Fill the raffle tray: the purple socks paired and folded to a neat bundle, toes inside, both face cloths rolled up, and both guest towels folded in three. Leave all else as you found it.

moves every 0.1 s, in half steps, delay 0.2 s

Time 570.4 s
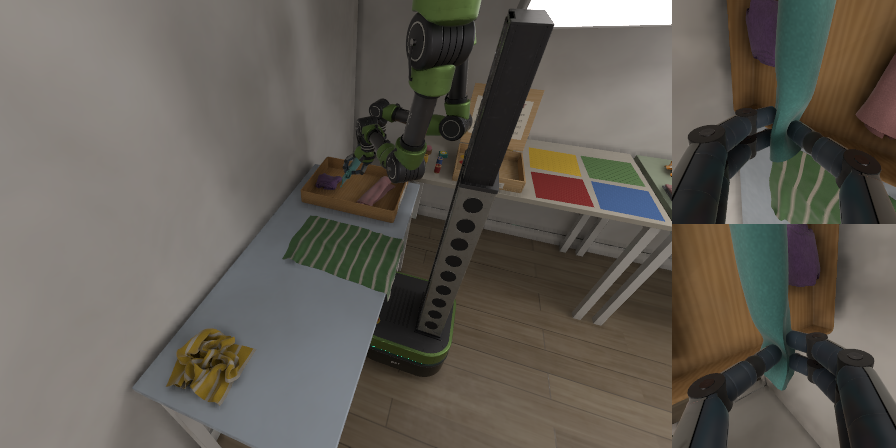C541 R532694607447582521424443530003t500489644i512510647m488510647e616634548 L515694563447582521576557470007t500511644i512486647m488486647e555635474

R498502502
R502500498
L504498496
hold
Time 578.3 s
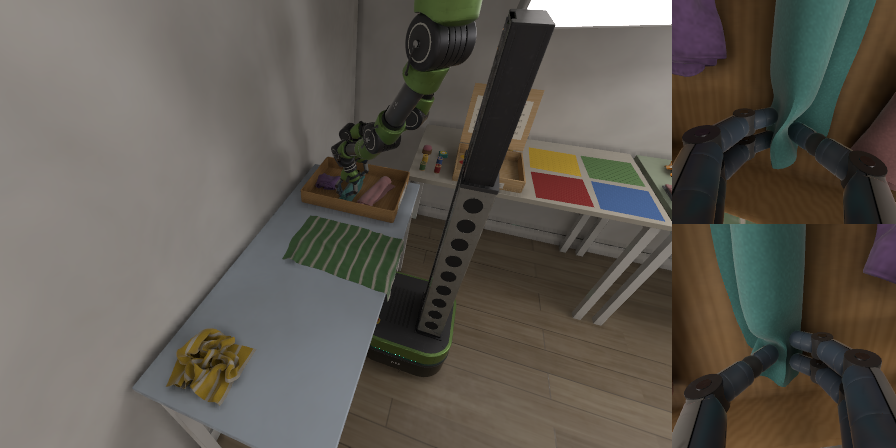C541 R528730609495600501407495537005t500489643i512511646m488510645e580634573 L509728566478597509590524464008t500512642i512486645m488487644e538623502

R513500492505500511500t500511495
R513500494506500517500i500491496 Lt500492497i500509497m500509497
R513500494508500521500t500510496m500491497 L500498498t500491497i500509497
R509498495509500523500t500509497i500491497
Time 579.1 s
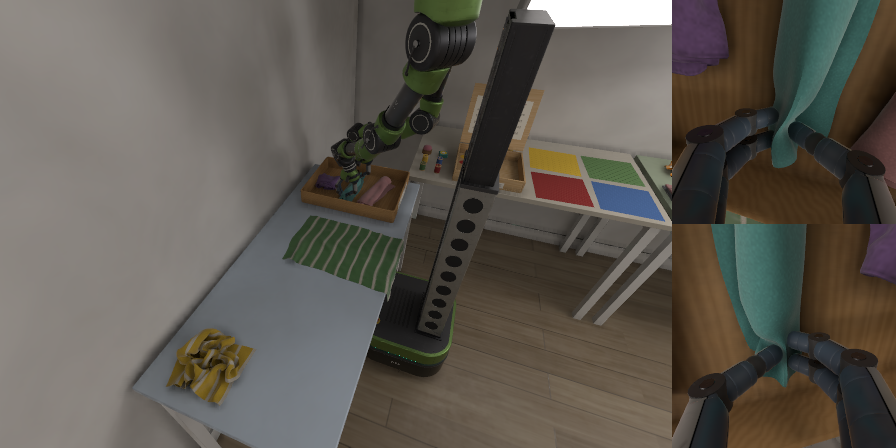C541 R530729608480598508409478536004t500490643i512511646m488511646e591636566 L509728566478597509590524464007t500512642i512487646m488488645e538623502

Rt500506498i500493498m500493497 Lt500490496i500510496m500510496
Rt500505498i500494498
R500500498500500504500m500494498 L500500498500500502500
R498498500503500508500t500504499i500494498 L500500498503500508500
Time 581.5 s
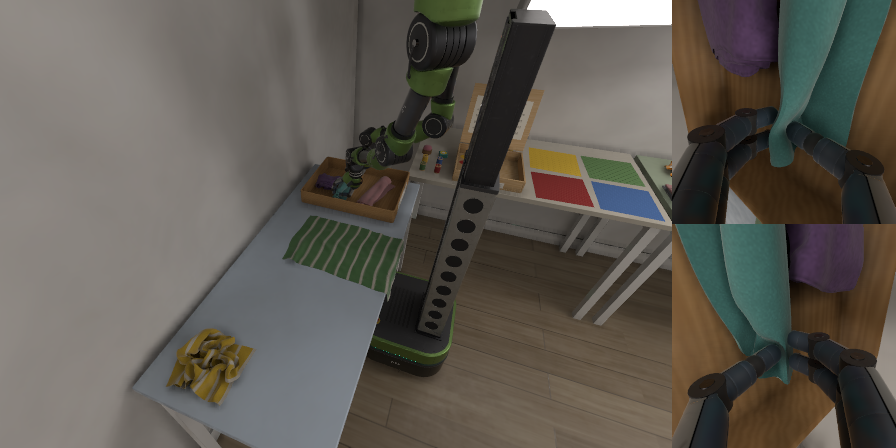C541 R518728612444580522426440530006t500488645i512512647m488511647e600636560 L501728569444580522574560471006t500511642i512486647m488487646e546629493

R498494498486500461500t500483501i500514500m500514500 L498490500486500461500t500519503i500485500m500485500
R504494498486500461500t500484501m500509500 L502490498486500461500t500515501i500490500
R507494495486500461500t500486501 L504490498486500463500t500507500i500496500m500496500
R509494495486500463500t500488501 L508492497486500465500t500501500
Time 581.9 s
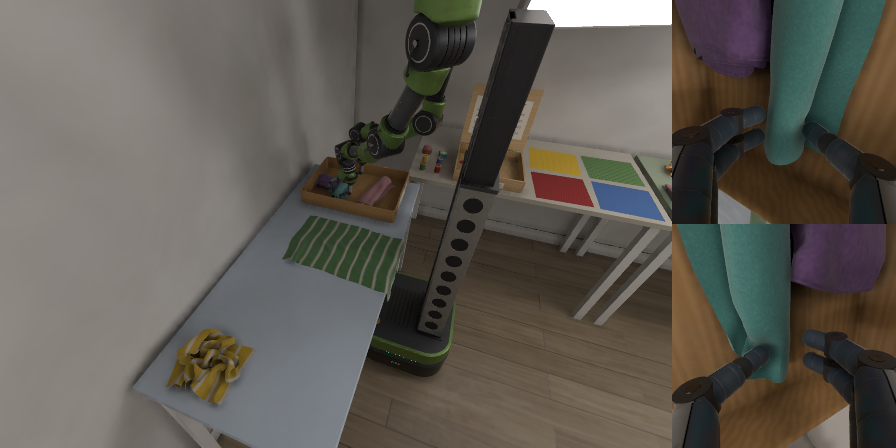C541 R518727613462591515415459534035t500475644i512527647m488527647e591636566 L501727569463592515585540466040t500530645i512472646m488472646e539624500

R509494495486500469500 L508492497489500471500t500498500
R509496495489500473500t500494501 L509492495491500475500
R511496495492500481500t500497501 L511492493496500482500
R511496493494500485500t500500501 L513492490498500486500t500499500
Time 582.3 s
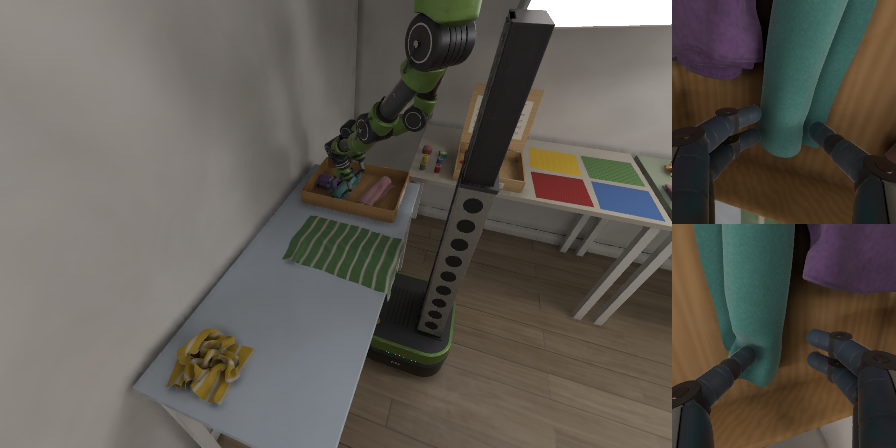C541 R519727612480598508409478536047t500465645i512529647m488528647e582634572 L502727569480598508591522464042t500531645i512471646m488471647e530615511

R515496492t500502501 L515496490497500492500
R515496492t500503501 L515496490497500494500
R517498492t500503500 L517496490
R517500492t500503500 L519498490498500498500
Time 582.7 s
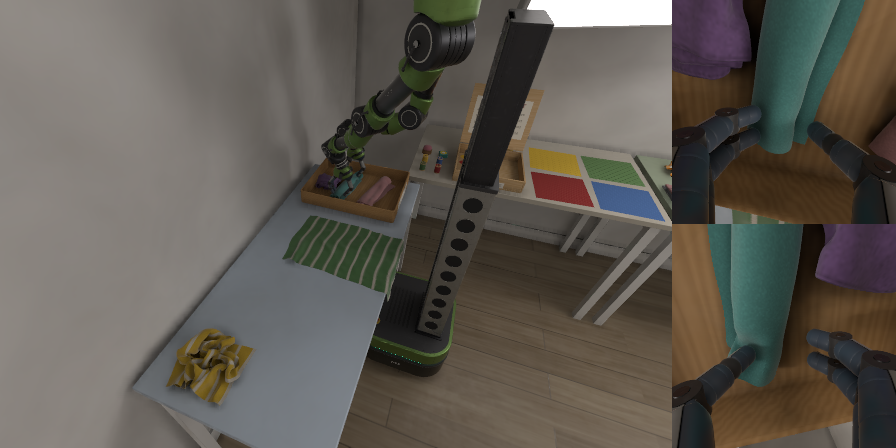C541 R522726611486599505408485537045t500466646i512529647m488528647e581634573 L504726568486599507592515464041t500530645i512471646m488471647e528612514

R517500490 L521500490
R519500490t500502500 L519498490
R521500490t500501499 L521500488
R521500492t500501499 L521498488
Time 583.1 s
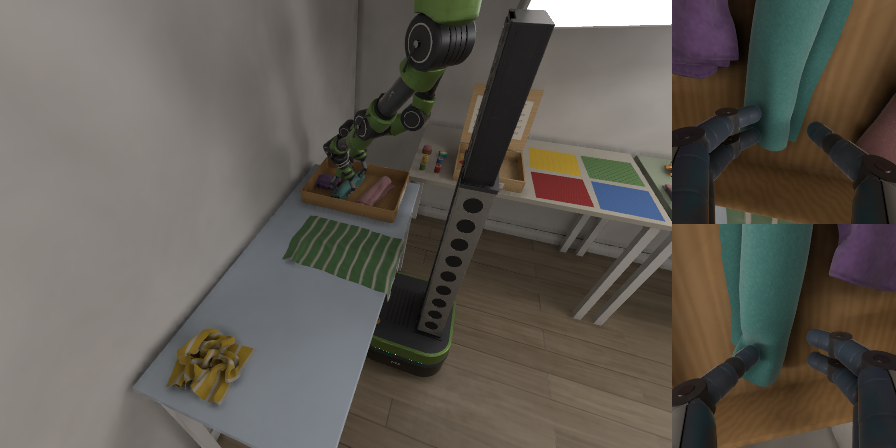C541 R524726610487599505408486537042t500470646i512529647m488528647e583634571 L507726567487599505592514463041t500530645i512471646m488471647e531616510

R521502490 L521500490
R519500490 L521500490
R519500490 L521500490
R519500492t500499500 L519500490
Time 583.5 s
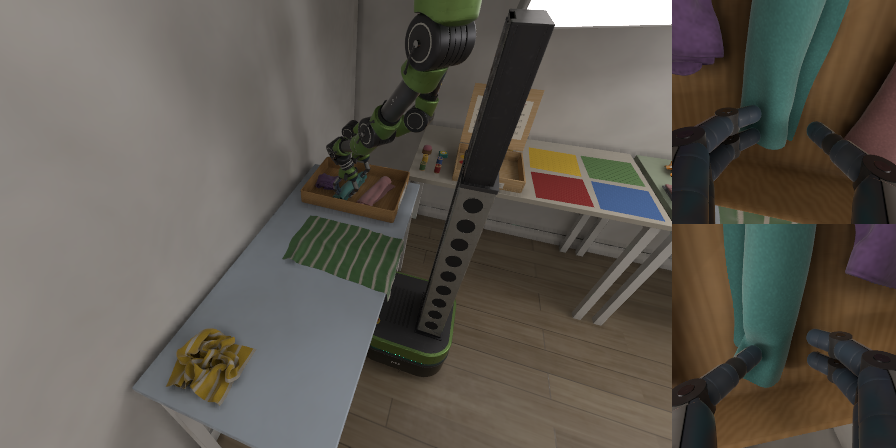C541 R528727609486599505408485537040t500471645i512529647m488528647e586635569 L510727565487599505592514463041t500530645i512471646m488471647e535620505

R513500492 L513500492
hold
Rt500499500
R502500498
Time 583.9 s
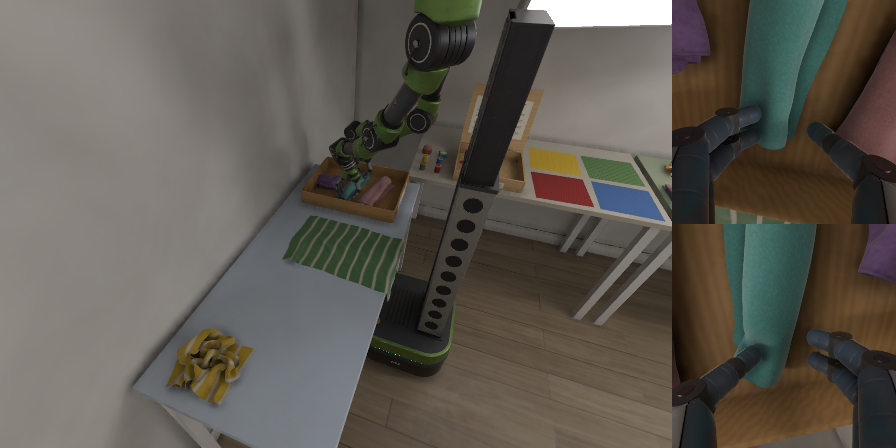C541 R530727608486599505408485537041t500471645i512529647m488528647e588636568 L513727564487599505592514463041t500530645i512471646m488471647e537622503

hold
Rt500499501
R502498498
hold
R504498498t500499500 L504498498
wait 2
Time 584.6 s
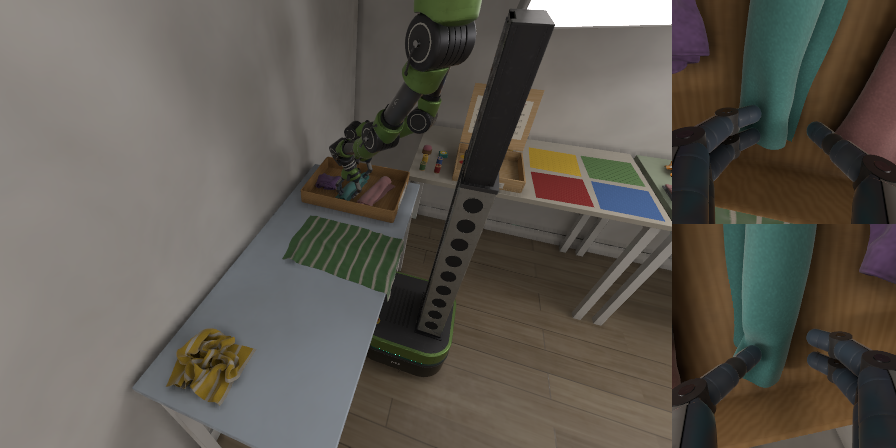C541 R530727608486599505408486537041t500471646i512529647m488528647e589636568 L513727564487599505592514463041t500530645i512471646m488471647e537622503

hold
R502498496502500502500 L498504498497500494500
R502498496503500506500t500499500 L498508498495500489500
R504500496505500509500 L496508498495500489500
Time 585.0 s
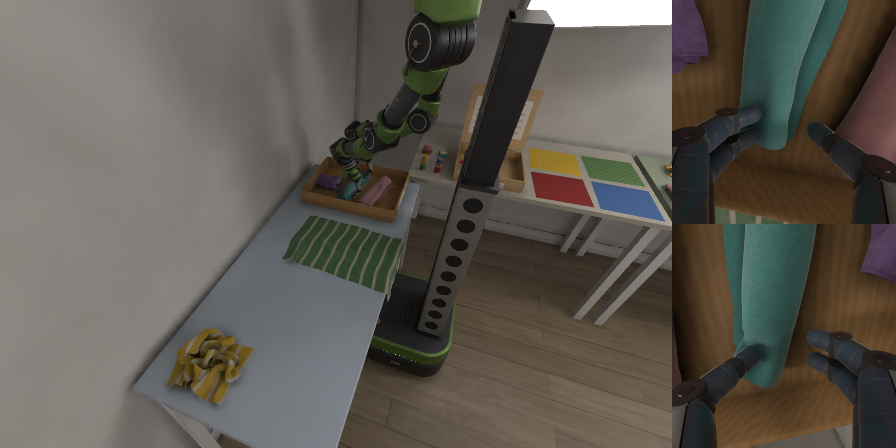C541 R530727608486599505408485537041t500470646i512529647m488528647e589636568 L513727564488599505592513463041t500530645i512471646m488471647e536622503

R502500498505500509500 L500506496497500490500
R492500501503500510500t500499500 L498502498500500496500
R481498506503500508500 L494500499500500502500
R473498509503500508500 L490500499502500504500
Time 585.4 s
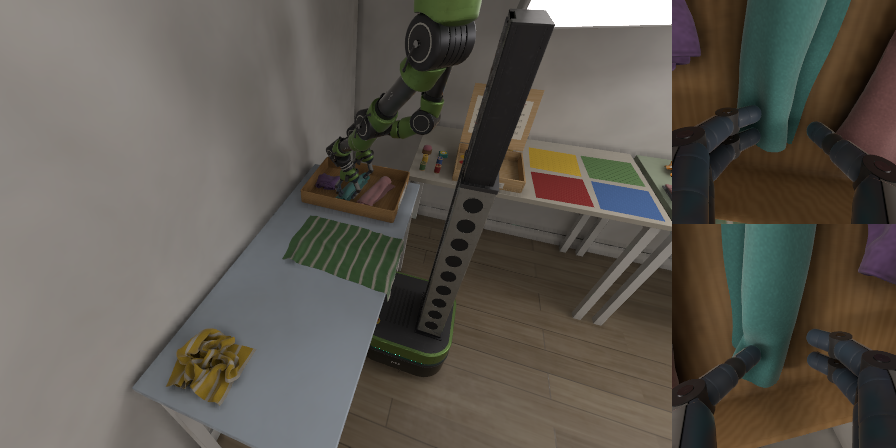C541 R530727608481598508409480536042t500470645i512529647m488528647e592636566 L512729565493600503593508463041t500530645i512471646m488471646e530614513

R469498510 L488498501503500506500
R467498510503498506500 L488500501503500506500
R467498510503498506500 L488500501503500506500
R469498510503500506500t500501500 L486500504503500506500
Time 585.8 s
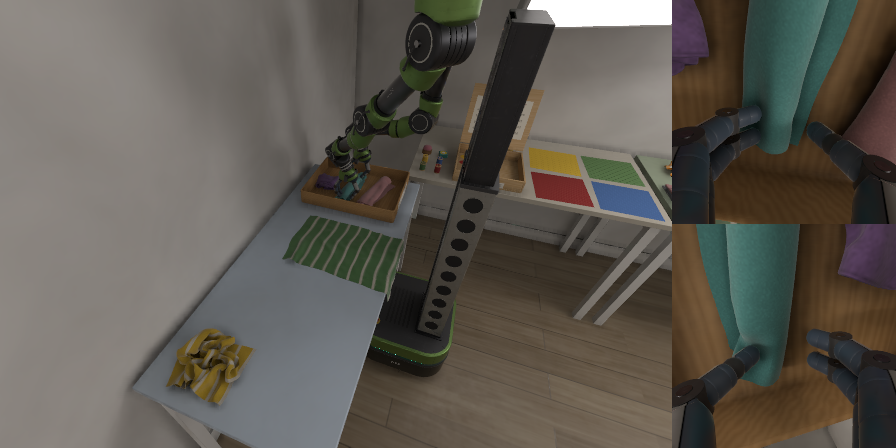C541 R525727610478597509410476536042t500469645i512529647m488528647e589636568 L510729565490599504592511463041t500530645i512472646m488472646e530613513

R469496512503500506500 L488500501503500506500
R469496512503500506500 L488500501503500506500
R469498512503500506500 L488498501505500507500
R469498510503500508500 L488498503
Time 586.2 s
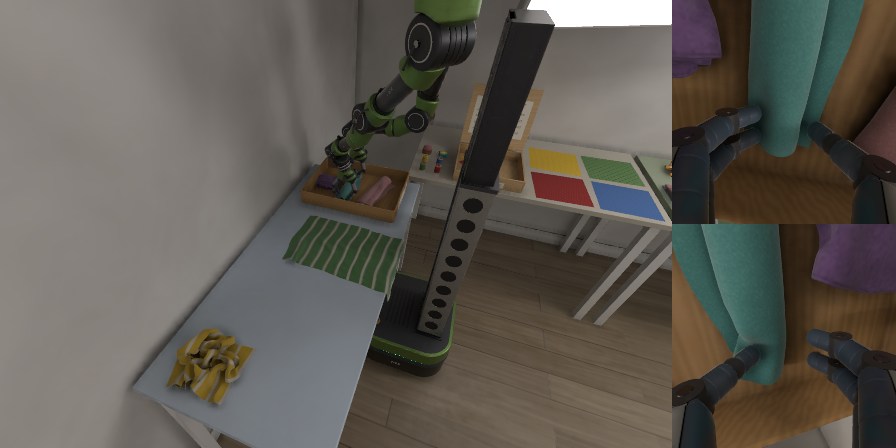C541 R519726612475596510410473535042t500470645i512529647m488528647e585635570 L508729566487599505592514463041t500530645i512472646m488472646e529611515

R471498509 L490500499503500506500
R480498504t500501501 L492498501
R490498503
R498498500500500502500t500501500
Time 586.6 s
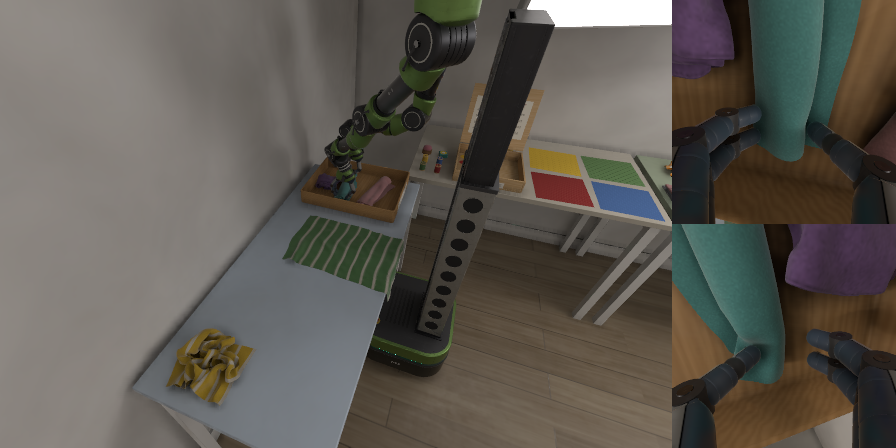C541 R514726614472595511411470535041t500470646i512529647m488528647e582634572 L506729567484598507591518464041t500530645i512472646m488471647e529612514

hold
hold
hold
hold
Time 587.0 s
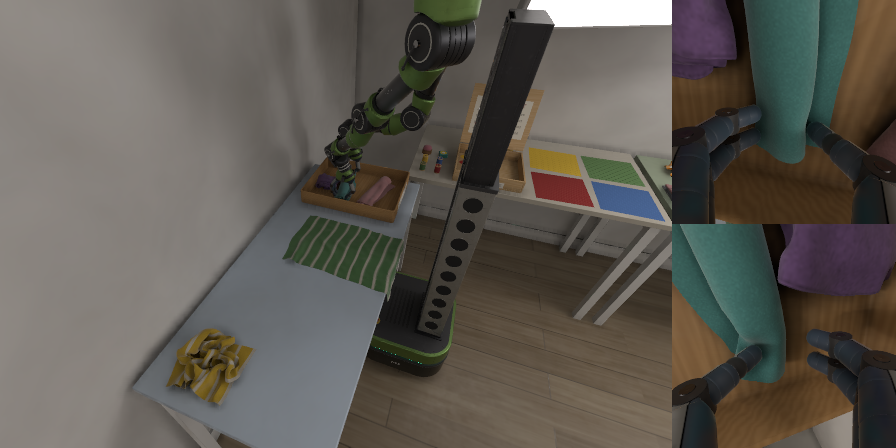C541 R514726614472595511411470535040t500471646i512529647m488528647e582634572 L506730567483598507591518464041t500530645i512472646m488471647e528611515

Rt500499500
L502496496
hold
L502496496
Rt500499500
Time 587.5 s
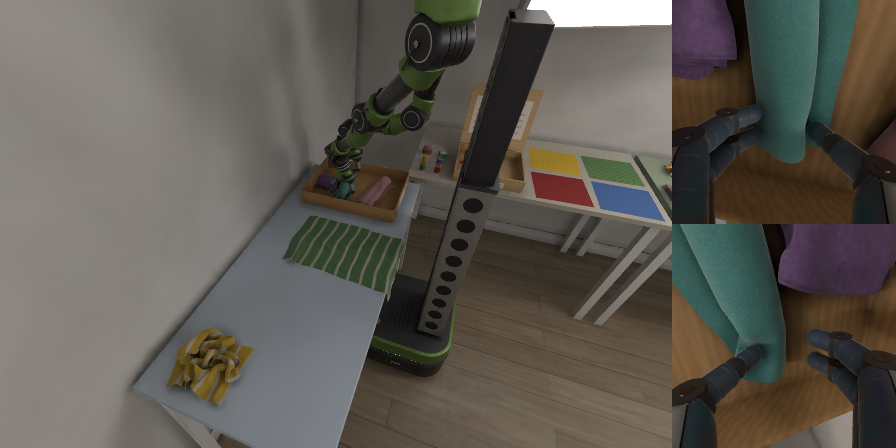C541 R514726614472595511411469535041t500471645i512529647m488528647e582634572 L506729567483598507591518464041t500530645i512472646m488471647e529613514

hold
hold
L504500496503500508500
L506500495506500513500
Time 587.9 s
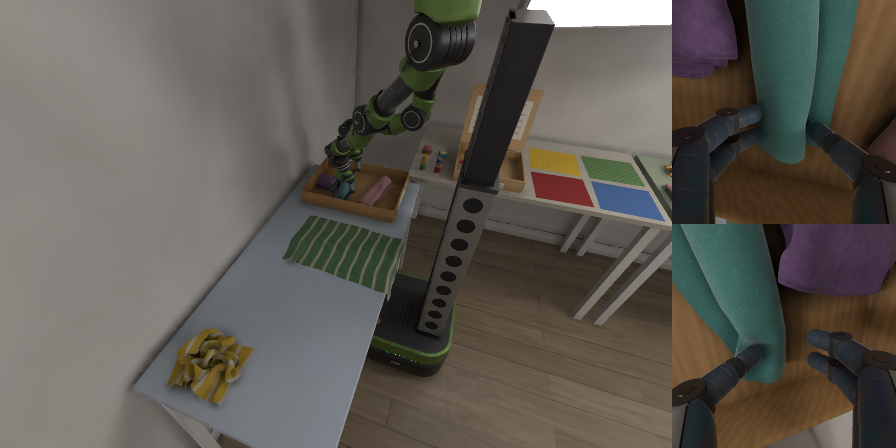C541 R514726614471595511411469535041t500471645i512529647m488528647e582634572 L506729567483598507591518464041t500530645i512472646m488471647e529613513

L507500493506500517500
L506498495508498519500
Rt500499500 L504498496506500515500
hold
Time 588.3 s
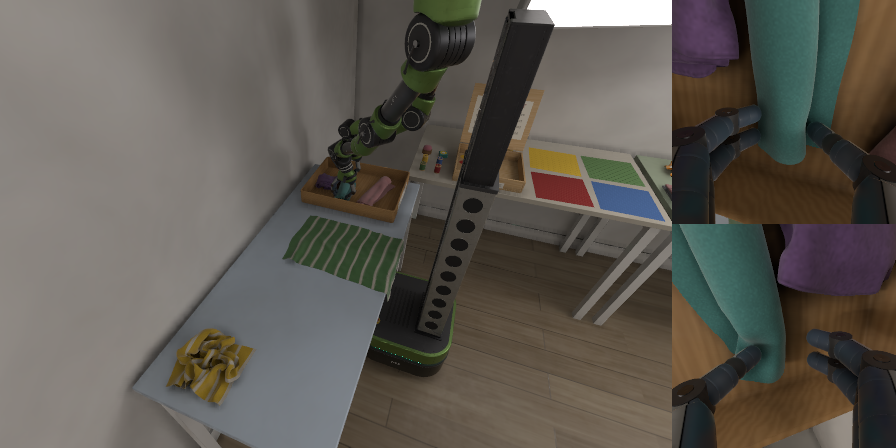C541 R514726614471595511411469535041t500470645i512529647m488528647e582634572 L506729567475596510589527464041t500530645i512471646m488471647e536621504

hold
hold
hold
hold
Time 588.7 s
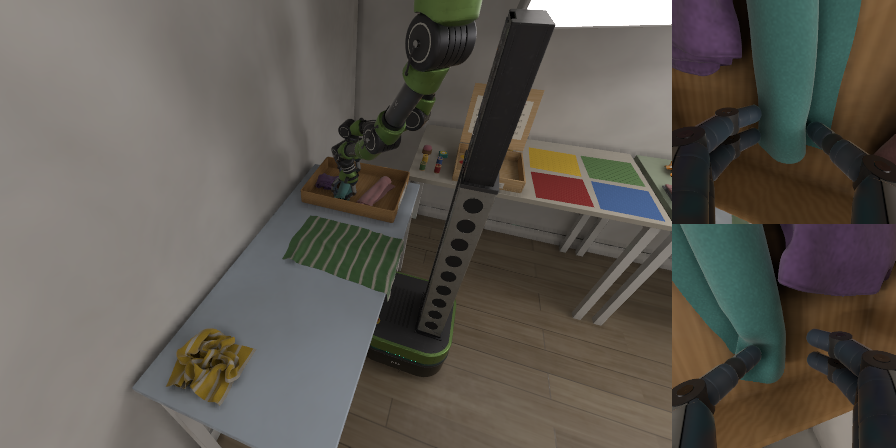C541 R514726614472595511411469535041t500470645i512529647m488528647e582634572 L506729567471595511588531465041t500530645i512471646m488471647e538623502

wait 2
L500500500
hold
L500500500
hold
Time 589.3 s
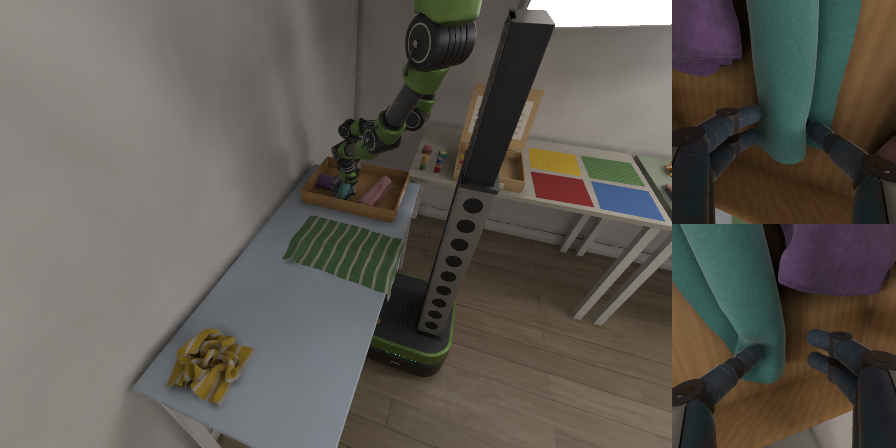C541 R514726614471595511411469535041t500470645i512529647m488528647e582634572 L506730567471595512588531465041t500530645i512471646m488471647e538623502

hold
Rt500500501
hold
L500498498502500502500t500492500i500508500m500508500
L498498498503500506500t500497500i500502500m500502500
Rt500499500 L498498498503500512500t500491498i500507499m500507499
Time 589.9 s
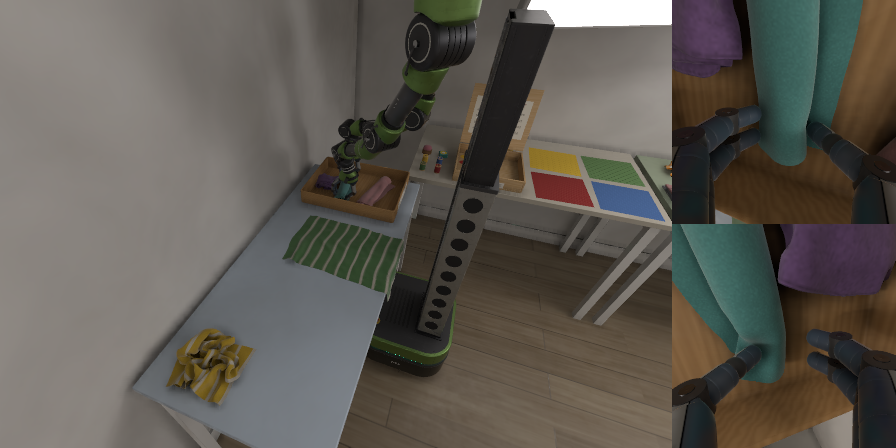C541 R514726614472595511411469535041t500471646i512529647m488528647e582634572 L506730567471595512588531465037t500528645i512473646m488473647e538623502

L496498500506500515500t500485495i500511497m500512497
L496498500506500517500t500484494i500513496m500513496
L496498498508500519500t500488496i500511497m500511497
L496498498508500521500t500493498i500508498m500508498
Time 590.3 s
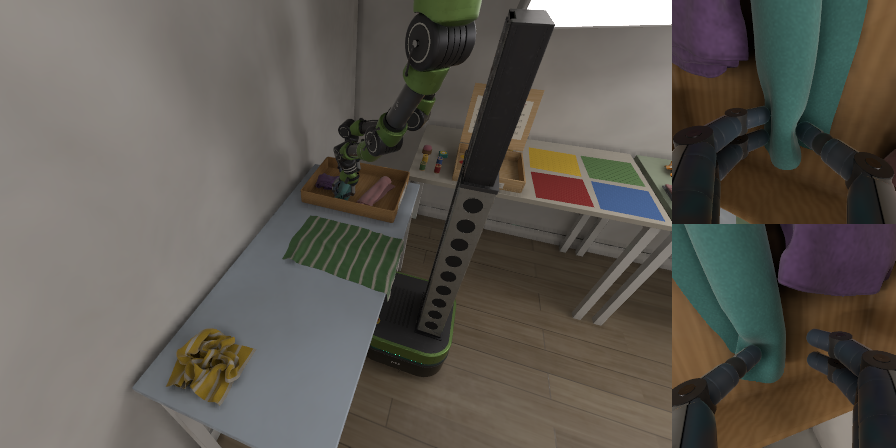C541 R514726614472595511411469535041t500470646i512529647m488528647e582634572 L505730568464592514586539466012t500513641i512484644m488484644e540625499

L498498498511500523500t500494499
L496498500511500525500t500493498i500507498m500507498
L496500500511500529500
L498500500511500525500t500495499i500507498m500507498
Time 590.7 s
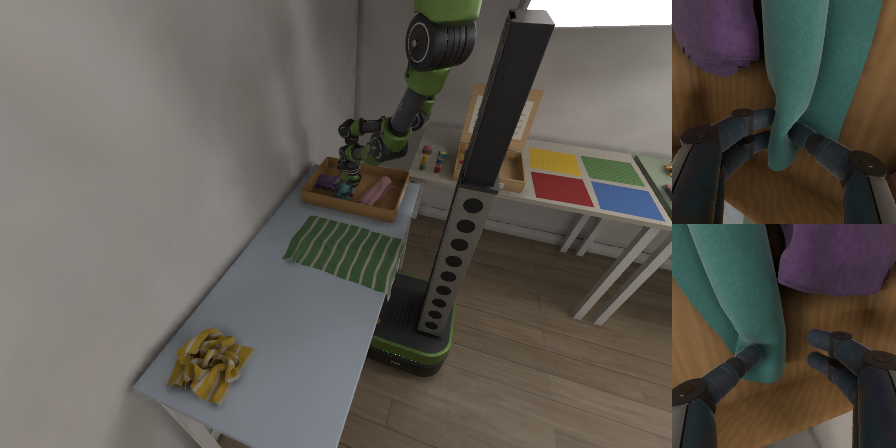C541 R514726614472595511411469535041t500470646i512529647m488528647e582634572 L504729568453586519580551468008t500511641i512485644m488486645e544628494

Lt500497500i500506499m500506499
Rt500499500 Lt500498500i500505499m500505499
Rt500499499 Lt500499500i500504499m500504499
Lt500500501i500503499m500503499
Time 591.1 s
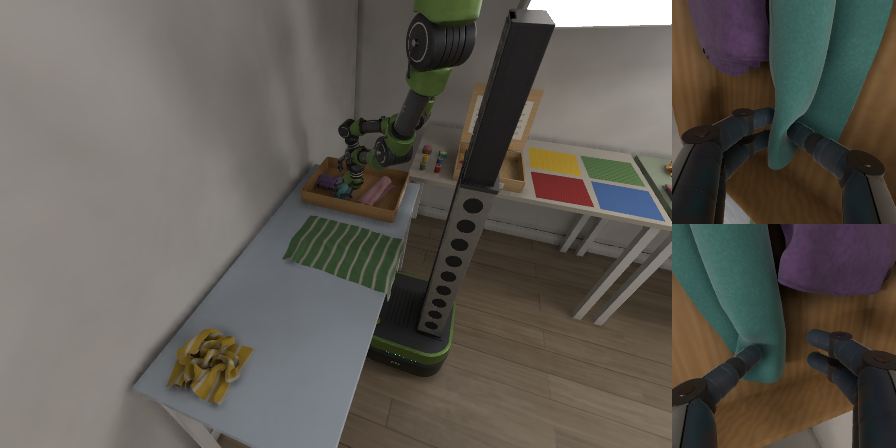C541 R514726614472595511411469535041t500470646i512529647m488528647e582634572 L503729568444580523574561471009t500511642i512485645m488485646e547630491

Lt500502502i500502500m500501500
Lt500502502i500501500
Lt500502501m500501500
Lm500501500
Lt500501501i500501500
Rt500500501 L498498498495500493500t500503501i500498500m500498500
L496496500492500483500t500508501i500493501m500493500
L496492500489500473500t500513500i500488500m500488500
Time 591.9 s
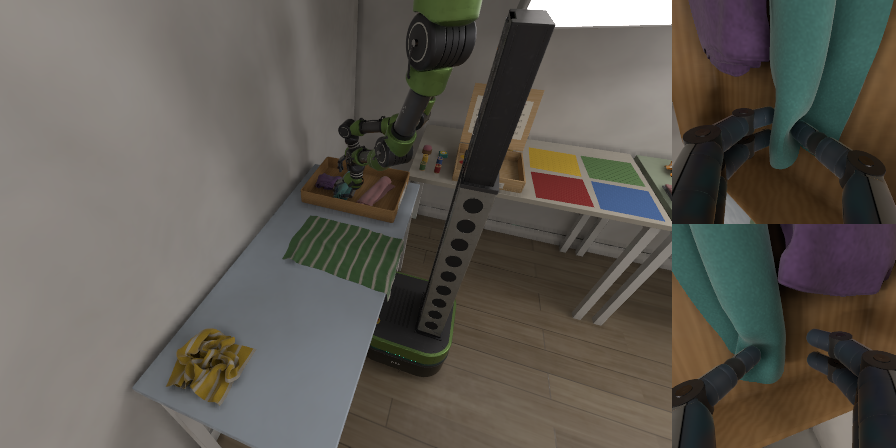C541 R514726614471595511411469535041t500470645i512529647m488528647e582634572 L503729568444580523574561471013t500515645i512485646m488485646e547630491

L500490500488500467500t500512500i500489500m500489500
L506488497486500467500
L511488495486500467500
L515490492488500469500t500501500
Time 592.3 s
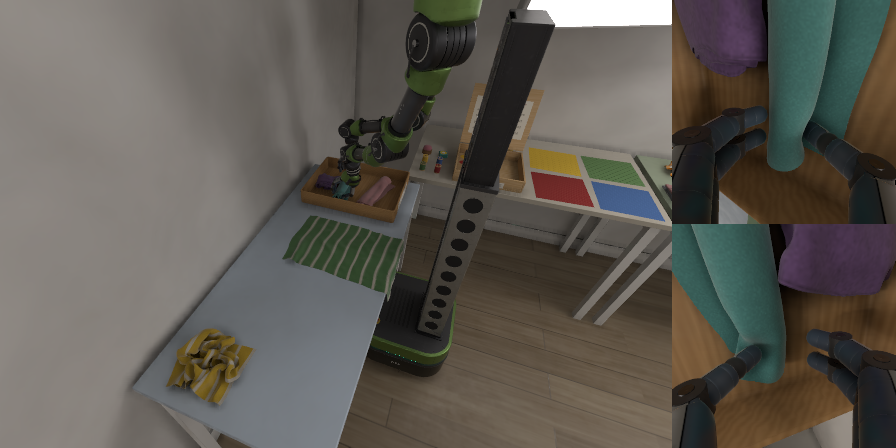C541 R514726614472595511411469535041t500471646i512529647m488528647e582634572 L503729568457588517582547467037t500528645i512474646m488474646e542627497

L515492492489498473500
L517492490491498477500
Rt500499500 L519492490492500481500
L521494490494500483500
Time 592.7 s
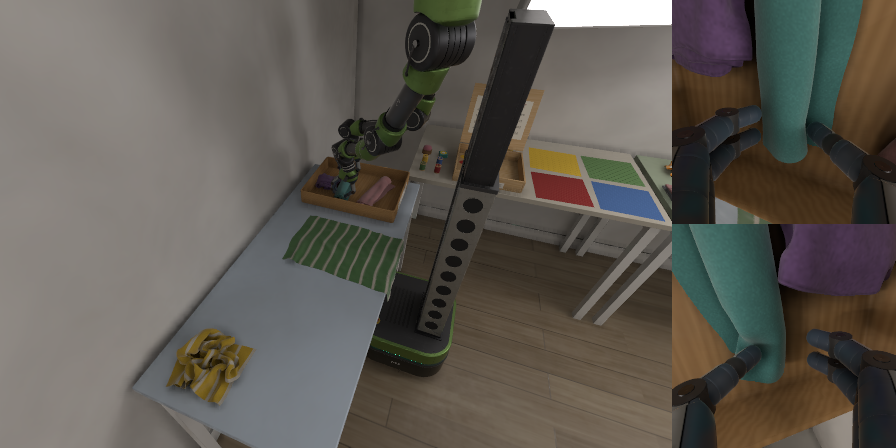C541 R514726614472595511411469535041t500471646i512529647m488528647e582634572 L506727567472596510589529465041t500530645i512472646m488472646e537623502

L519494492494500483500
L519496492494500487500
L519498490497500492500
L521500488
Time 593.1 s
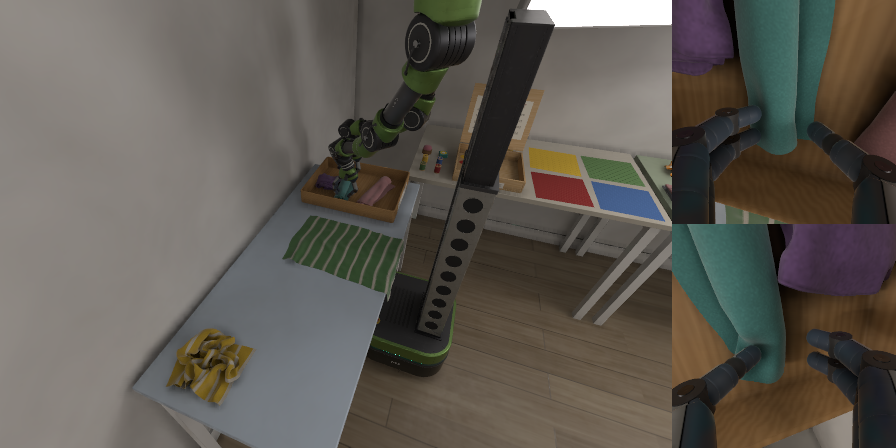C541 R514726614472595511411469535041t500470645i512529647m488528647e582634572 L509727566483598507591518464041t500530645i512472646m488472646e535621504

L521500490
L521500490
L519500490
L521500490
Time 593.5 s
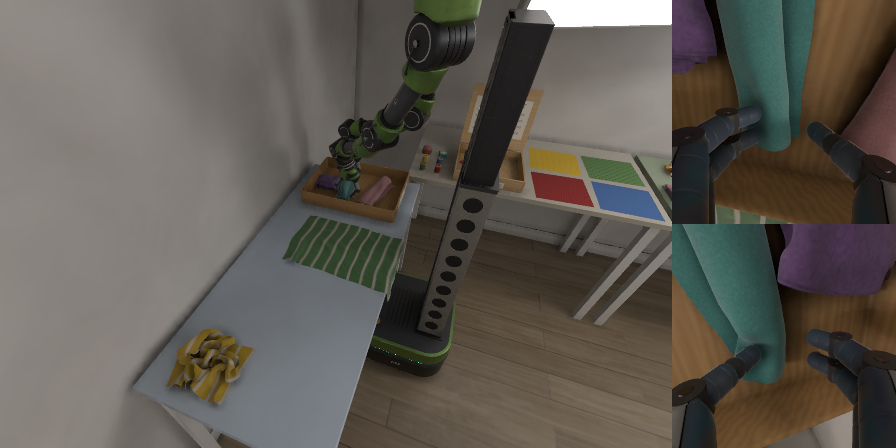C541 R514726614472595511411469535041t500470645i512529647m488528647e582634572 L512727565485599506592516464041t500530645i512471646m488472646e537623502

L519500492
L515500492
hold
hold
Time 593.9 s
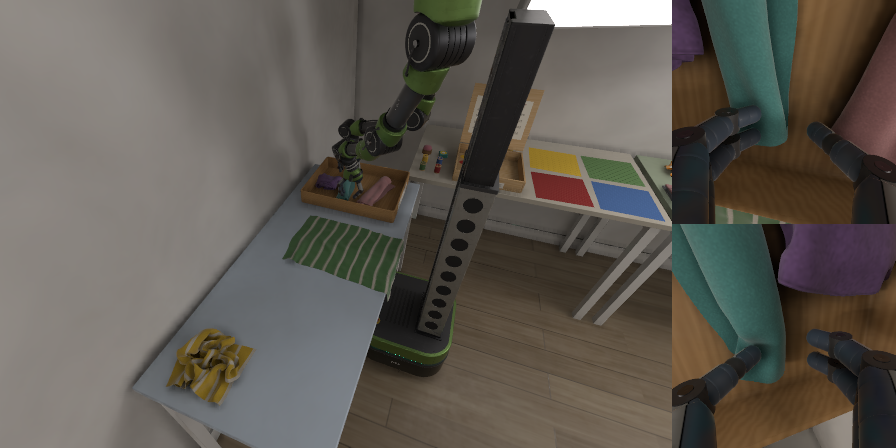C541 R514726614472595511411469535041t500470645i512529647m488528647e582634572 L515727564485599506592516464041t500530645i512471646m488472646e540625499

L502498498
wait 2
L502504498500500496500
L502508498497500492500
L500512498497500488500
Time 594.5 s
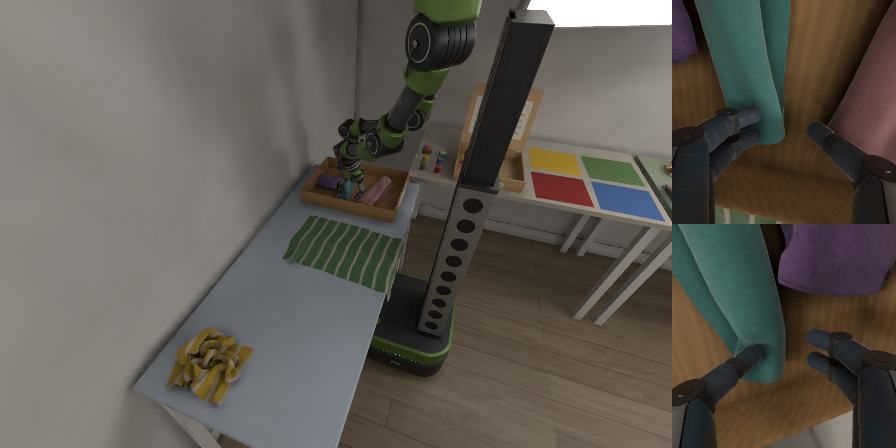C541 R514726614472595511411469535041t500470645i512529647m488528647e582634572 L516727563485599506592516464041t500530645i512471646m488472646e540625499

L500512498497500488500
L500510500497500488500
L502506498497500488500
L502502496497500492500
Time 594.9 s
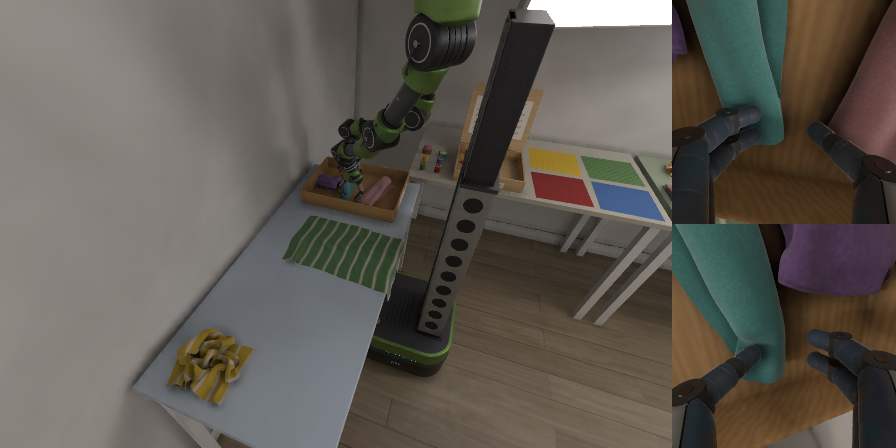C541 R514726614472595511411469535041t500470645i512529647m488528647e582634572 L516729563491600504593510463041t500530645i512472646m488471646e535620506

Li500499501
Lm500500501
hold
hold
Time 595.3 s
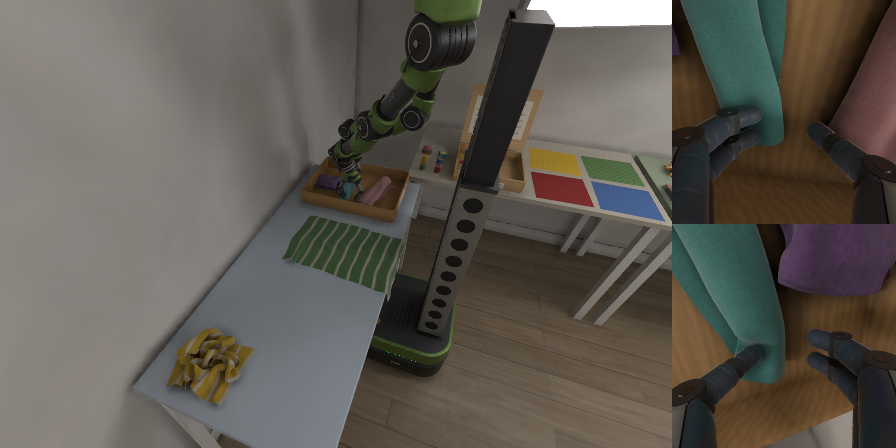C541 R514726614472595511411469535041t500470645i512529647m488528647e582634572 L516730564495600502593506463040t500530645i512472646m488472646e532616511

L498502496500500500500i500498501
L494504497
L490504497502500502500e487486514
Rt500500501 L486502500502500504500m500498501e494496503
L486502500505500506500i500495502e497504494
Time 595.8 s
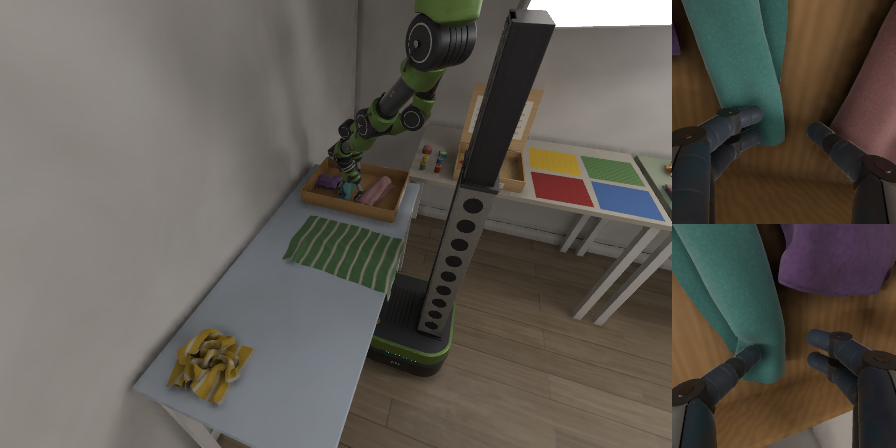C541 R514726614471595511411469535041t500470645i512529647m488528647e582634572 L515730564494600503593506463038t500530645i512474646m488474646e530613514

L484502500i500494502m500495502e494494501
L486502498505500506500e494498503
Rt500500499 L484502500i500493502m500494502e494496503
L484502500503500506500e494496503
